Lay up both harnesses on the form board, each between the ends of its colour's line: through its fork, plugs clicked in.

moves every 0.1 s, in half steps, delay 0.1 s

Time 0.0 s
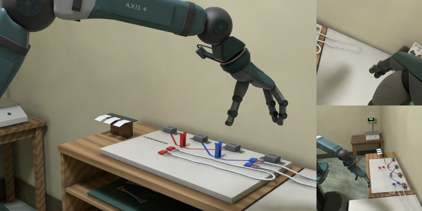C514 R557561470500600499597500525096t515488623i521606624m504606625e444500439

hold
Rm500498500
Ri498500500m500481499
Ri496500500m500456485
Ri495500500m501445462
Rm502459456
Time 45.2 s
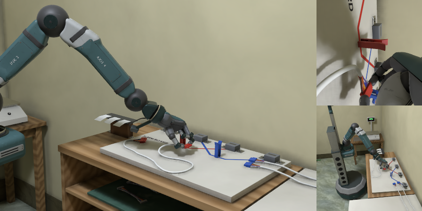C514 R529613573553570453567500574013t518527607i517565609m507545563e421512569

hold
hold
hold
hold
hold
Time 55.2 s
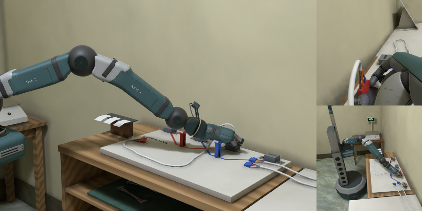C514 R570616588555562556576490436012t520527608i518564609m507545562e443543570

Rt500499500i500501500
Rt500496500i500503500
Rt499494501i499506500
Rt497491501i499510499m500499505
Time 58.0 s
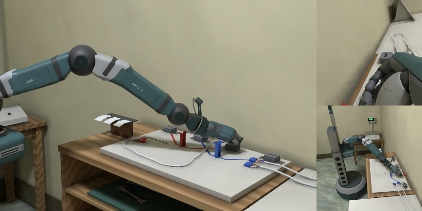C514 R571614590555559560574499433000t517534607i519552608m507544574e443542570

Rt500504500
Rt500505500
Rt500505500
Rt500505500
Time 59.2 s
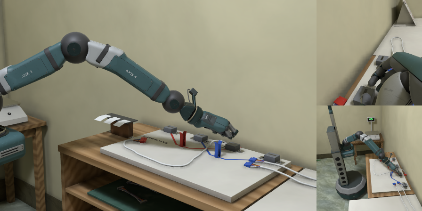C514 R562608589545571555578498438010t518529607i518564608m507544574e438532570

R436498513469474523500
R438500512472474522500
R463500509481482515500
R487500505
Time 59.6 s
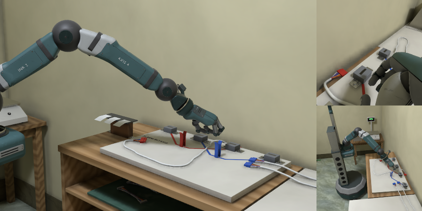C514 R549608590526586545588499452011t518528607i518565608m507544574e431523571

hold
hold
hold
hold
R506518514500498500500
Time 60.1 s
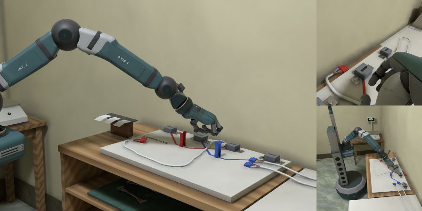C514 R547608591522588543589500455011t518528607i518565608m507544574e431523571

R512538526500496500500
R513550528
R510546520501498498500
R506540512
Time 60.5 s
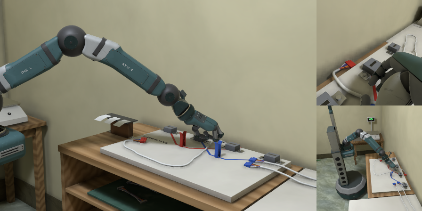C514 R549616596521588544590500457011t518528607i518565608m507544574e434527573

R502534505t500505499i500495500
R501520503500500500500
Ri501495500
Rt500502500i501495500
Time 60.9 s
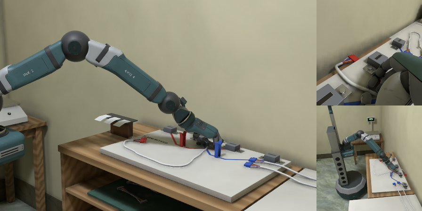C514 R550622597521587544590500457005t518532606i518561608m507544574e437532574

Ri501495500
Rt500502500i500495500
Rt499503500i500495500
Ri500495500
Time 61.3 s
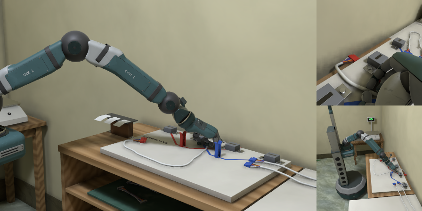C514 R550622597521587544590500457000t518534606i519556608m507544574e437532574

Rt500503500i501495500
Rt500503500i501495499
Rt500504500i501495498
Rt500500499i500498499
Rt500503498i500496497m500500499
Rt500505497i501494496m500500497
Rt500507497i501493496
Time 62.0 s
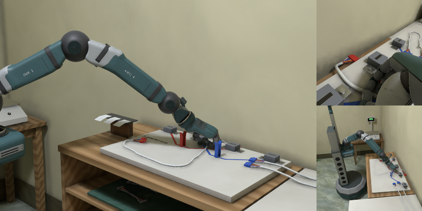C514 R550622597521587544590500457000t518536607i519552609m507544574e437532574

Rm500500497
Rm500500497
Rm500500497
Rm500500497
R500498500t501508496i502492495m500500497
R500484500t501510494i502490493m500500497
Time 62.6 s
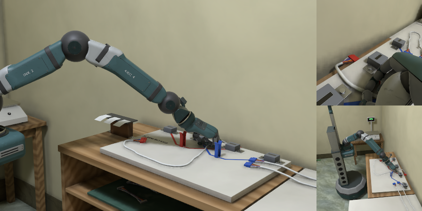C514 R550622597521587544590500457000t518536607i519552608m507544568e437532574

R500466500t501509495i502491494m500500497
R500448500t500506497i501493496m500500497
R501440498t500505498i501494497m500501498
R501434498
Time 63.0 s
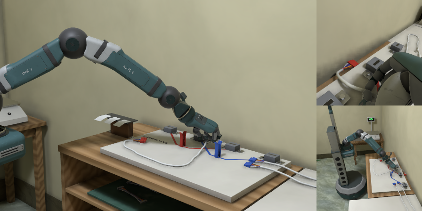C514 R550615597521587544590500457000t518536606i519552608m507544564e435529573

R497434496503502504500
R491434491505508507500i501494496
R484434488510512512500t500506497
R478434485512516517500
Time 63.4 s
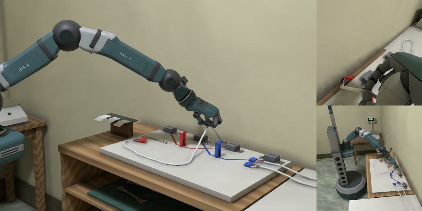C514 R550603596520587545590502456000t518536607i520551609m507545563e430522572

R475438483513520520500
R474446481515524520500
R472456480517528524500
R474472481517534528500
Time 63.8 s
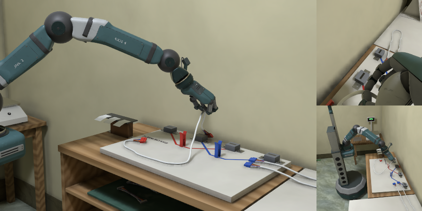C514 R544588592516584551580519443000t518536607i520551609m507545563e425516571

R474484481518538531500t500507496i501493495
R474494481519542534500t500508496i501492495
R474500481517546535500t500509495i500492494
R474502481514546536500t500510495i500491494
